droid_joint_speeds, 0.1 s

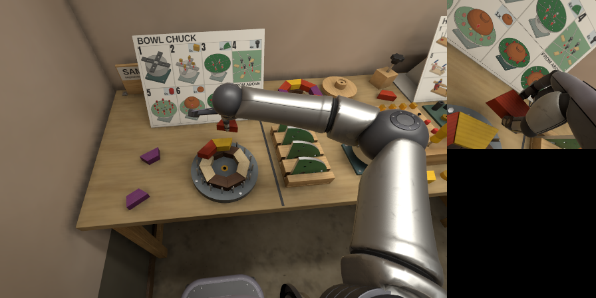R joints 96 36 81 101 -124 -79 85, 562 -66 966, 0 0 -100, 97 -26 0, 16, tips 13 18 104, 12 57 105, 5 38 53, -8 36 47. Torso joints 783. Base. Head -6 54. Camera 125 -8 1446, 58 -6 -81, -10 -100 0

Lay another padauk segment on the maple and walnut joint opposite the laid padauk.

[0.02, 0.73, -0.04, 0.82, 0.06, 0.65, -0.98, 0.98, 0.000, 0.000, 0.000, 0.000, 0.000, 0.000, 0.000, 0.000, 0.000, 0.000, 0.000, 0.000, 0.000, 0.000, 0.000, 0.00, 0.00, 0.00]
